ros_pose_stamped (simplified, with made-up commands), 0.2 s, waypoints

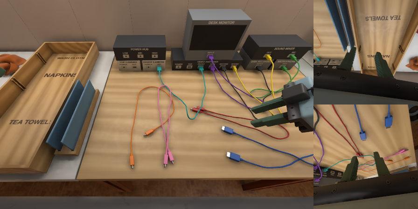R 403 -275 121, 21 45 -87, -91 42 0, 38. L 457 389 237, 26 -7 -96, 26 97 1, 45. Base. Head 0 53. Camera 206 0 432, 61 0 -80, 0 -100 0
right_pose: {position: {x: 0.4027, y: -0.2753, z: 0.1215}, orientation: {x: -0.520, y: 0.814, z: 0.137, w: 0.218}}
right_gripper: {position: 0.0377}
left_pose: {position: {x: 0.4566, y: 0.3891, z: 0.2375}, orientation: {x: 0.131, y: 0.982, z: -0.015, w: 0.136}}
left_gripper: {position: 0.0453}
base: {forward: 0.0000, left: 0.0000, turn_left: 0.000}
head: {pan: 0.002, tilt: 0.924}

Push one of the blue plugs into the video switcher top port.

right_pose: {position: {x: 0.4063, y: -0.2751, z: 0.1200}, orientation: {x: -0.520, y: 0.815, z: 0.139, w: 0.215}}
left_pose: {position: {x: 0.4606, y: 0.3892, z: 0.2354}, orientation: {x: 0.131, y: 0.982, z: -0.015, w: 0.133}}
base: {forward: 0.0032, left: -0.0002, turn_left: 0.000}
head: {pan: 0.001, tilt: 0.922}
